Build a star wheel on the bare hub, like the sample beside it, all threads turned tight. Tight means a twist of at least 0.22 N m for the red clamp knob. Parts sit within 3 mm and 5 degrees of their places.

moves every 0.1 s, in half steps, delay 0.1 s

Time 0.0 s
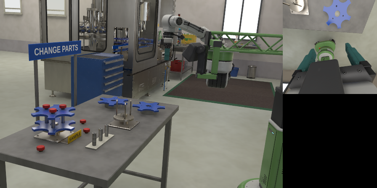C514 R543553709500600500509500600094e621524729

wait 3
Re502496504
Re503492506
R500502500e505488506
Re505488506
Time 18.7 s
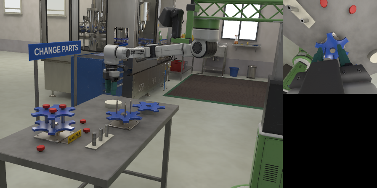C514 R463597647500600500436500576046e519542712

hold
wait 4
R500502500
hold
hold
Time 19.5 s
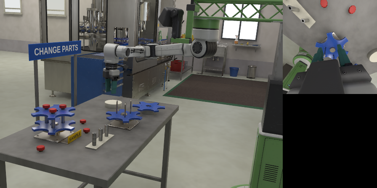C514 R463597647500600500436500576046e519542712

hold
B500502500
B501509500
B502518500
B503527500
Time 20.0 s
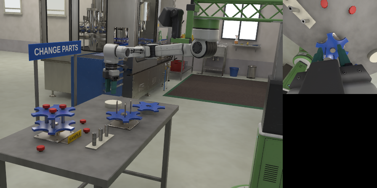C514 R462597645500600500436500576046e517542708

B504536500
B505543500
B506549500
B507555500
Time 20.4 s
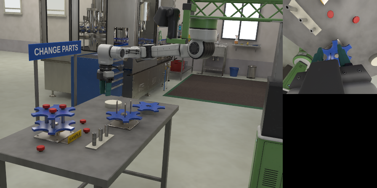C514 R455597632500600500436500576046e511542697

B507559500
B507561500
B507562500
B507562500
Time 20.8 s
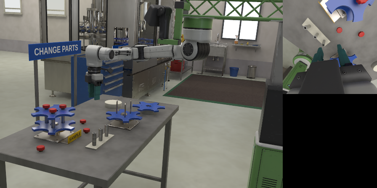C514 R442597606500600500436500576046e497542667

B507561500
B506557500
B506552500
B505546500
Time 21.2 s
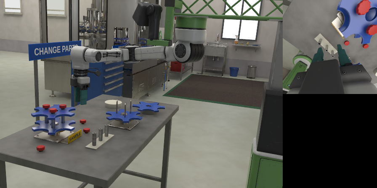C514 R431597582500600500436500576046e486542644

B504538500
B504530500
B503522500
B501513500
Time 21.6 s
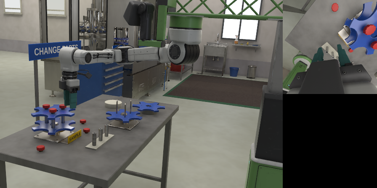C514 R424597568500600500436500576046e480542632

hold
hold
hold
hold
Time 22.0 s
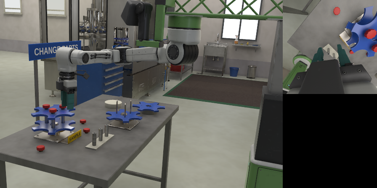C514 R423597566500600500436500576046e479542631

hold
hold
R523516508500500500494
R550536519
R571554528
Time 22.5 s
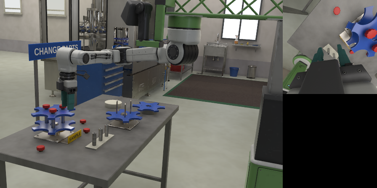C514 R426599567500600500436500577046e483545634

R579564531
R583572530e568544542
R579574529e568540538
R567570524
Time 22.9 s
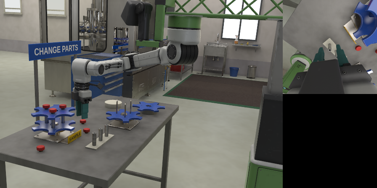C514 R442613573500600500436500577040e497554643

R550564519
R531552511
R517538506
R506520503
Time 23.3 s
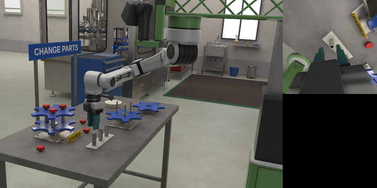C514 R452626577500600500436500576040e504561645

R502506502
hold
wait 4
R500498500
hold
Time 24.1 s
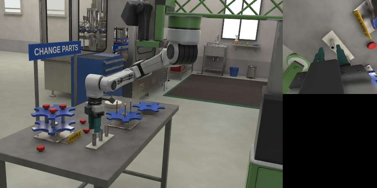C514 R452627577500600500436500576040e504561645

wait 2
R499522508500500500496
R497546514
R497550512
R498540504
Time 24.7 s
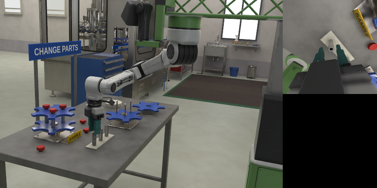C514 R452632579500600500436500577040e506563645

R500522500
hold
R502500500
hold
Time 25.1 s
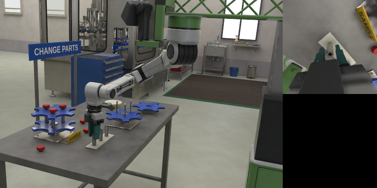C514 R451637579500600500436500577036e507566644

hold
hold
hold
R500498500500500500464
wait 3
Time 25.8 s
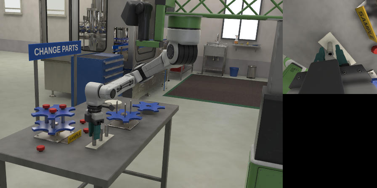C514 R452637579500600500436500576029e507566644

hold
hold
hold
hold
R500490500
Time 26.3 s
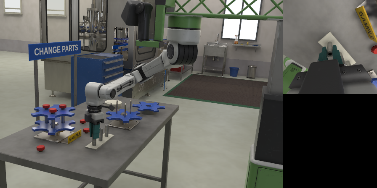C514 R452637579500600500436500576019e507566644

R500472500
R502444504e495464514
R505416514
R513402531
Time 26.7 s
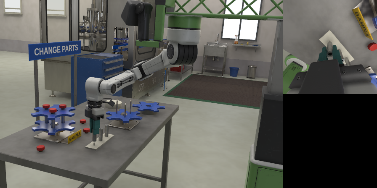C514 R452627580500600500436500576019e506559647

R521404548
R528414564
R533424575
R536434583
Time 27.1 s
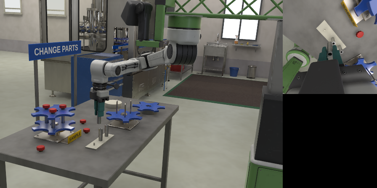C514 R457610591500600500436500576019e513551653

R538442587e588448536
R541450591e593454529
R541456595e597458523
R541462597e596466515
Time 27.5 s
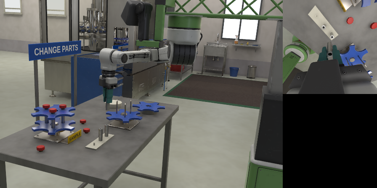C514 R466598612500600500436500576019e536539661

R543466598e591466508
R543470598
R544474600
R544478600
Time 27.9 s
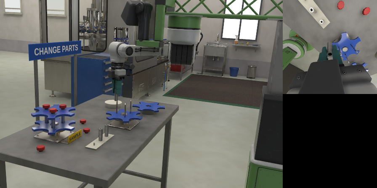C514 R475591633500600500435500576019e556533662

R546482602
R546486602e563488488
R544492600e559486488
R541498593
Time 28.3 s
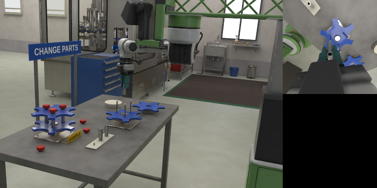C514 R484588654500600500435500576019e570530660

R536506579
R526508560
R516518539
R508516521
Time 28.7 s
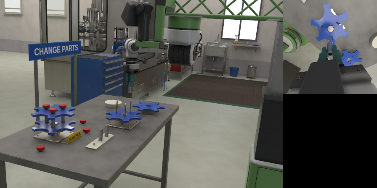C514 R490591668500600500436500576019e575532659

hold
hold
hold
R500522498
